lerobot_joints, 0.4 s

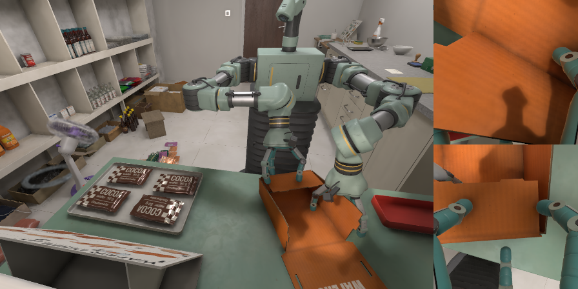R joints 89 25 -85 109 -150 104 -25, 563 -58 86, 48 8 -87, -20 -96 -19, 92, tips 0 -56 146, 46 26 147, -46 26 147. L joints 91 13 -95 63 -133 111 -90, 630 118 31, 9 17 -98, -23 -95 -19, 130, tips 0 73 147, 63 -36 147, -63 -36 147. Torso joints 268. Base. Camera 1050 -168 527, -81 -14 -56, -15 99 -3
{"right_j1.pos": 89.3, "right_j2.pos": 25.4, "right_j3.pos": -85.2, "right_j4.pos": 108.5, "right_j5.pos": -150.2, "right_j6.pos": 104.4, "right_j7.pos": -25.3, "right_grip.pos": 65, "right_thumb_x.pos": 0.0, "right_thumb_y.pos": -56.0, "right_thumb_z.pos": 146.3, "right_index_x.pos": 45.8, "right_index_y.pos": 26.4, "right_index_z.pos": 147.0, "right_middle_x.pos": -45.8, "right_middle_y.pos": 26.4, "right_middle_z.pos": 146.8, "left_j1.pos": 91.2, "left_j2.pos": 13.1, "left_j3.pos": -94.5, "left_j4.pos": 62.8, "left_j5.pos": -133.3, "left_j6.pos": 110.6, "left_j7.pos": -90.0, "left_grip.pos": 91, "left_thumb_x.pos": 0.0, "left_thumb_y.pos": 73.2, "left_thumb_z.pos": 146.8, "left_index_x.pos": 63.1, "left_index_y.pos": -36.5, "left_index_z.pos": 146.6, "left_middle_x.pos": -63.3, "left_middle_y.pos": -36.0, "left_middle_z.pos": 147.0, "t1.pos": 268.3, "forward.pos": 0.0, "left.pos": 0.0, "turn_left.pos": 0.0}

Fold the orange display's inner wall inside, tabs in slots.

{"right_j1.pos": 88.4, "right_j2.pos": 24.6, "right_j3.pos": -85.7, "right_j4.pos": 107.1, "right_j5.pos": -149.8, "right_j6.pos": 102.8, "right_j7.pos": -27.3, "right_grip.pos": 13, "right_thumb_x.pos": 0.0, "right_thumb_y.pos": -21.2, "right_thumb_z.pos": 140.6, "right_index_x.pos": 8.9, "right_index_y.pos": 4.6, "right_index_z.pos": 135.7, "right_middle_x.pos": -8.7, "right_middle_y.pos": 5.2, "right_middle_z.pos": 135.5, "left_j1.pos": 91.0, "left_j2.pos": 12.2, "left_j3.pos": -96.4, "left_j4.pos": 62.7, "left_j5.pos": -134.3, "left_j6.pos": 111.0, "left_j7.pos": -90.2, "left_grip.pos": 89, "left_thumb_x.pos": 0.0, "left_thumb_y.pos": 68.2, "left_thumb_z.pos": 147.8, "left_index_x.pos": 63.1, "left_index_y.pos": -36.2, "left_index_z.pos": 146.6, "left_middle_x.pos": -63.7, "left_middle_y.pos": -36.1, "left_middle_z.pos": 146.9, "t1.pos": 268.0, "forward.pos": 0.0, "left.pos": 0.1, "turn_left.pos": 0.0}
